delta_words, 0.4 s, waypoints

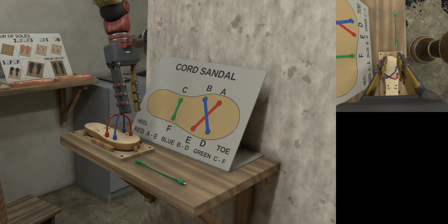R -98 256 988, 20 96 -21, -70 -1 -71, 30. Camera 407, 1 26 96, 100 -4 0

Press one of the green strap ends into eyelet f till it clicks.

R right 35 down 67 near 63 tipaway 14 ccw 1 tipleft 13
